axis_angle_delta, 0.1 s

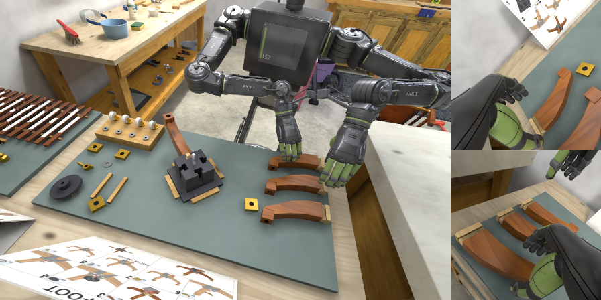R 353 170 838, -10 20 -97, 86 52 2, 60, tips 15 10 124, 21 84 125, 4 84 125, -12 85 122, -28 87 109. L 501 266 944, 0 1 -100, -100 4 0, 70, tips 15 -4 125, 21 -89 126, 4 -89 126, -12 -90 122, -27 -88 109. Base. Camera 965 128 1385, -66 -23 -72, -40 91 7

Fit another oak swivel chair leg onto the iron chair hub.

right position: 0.1 0.0 -0.7; rotation: -0.97 0.22 0.00 0.6; thumb: 0.0 0.1 0.0; index: 0.0 -0.1 0.0; middle: 0.0 0.0 0.0; ring: 0.0 -0.1 0.0; little: 0.0 0.0 0.0
left position: 0.0 0.0 0.0; gripper: 7.0; thumb: 0.0 0.0 0.0; index: 0.0 0.0 0.0; middle: 0.0 0.0 0.0; ring: 0.0 0.0 0.0; little: -0.1 -0.4 -0.1
base: 0.0 0.0 0.0
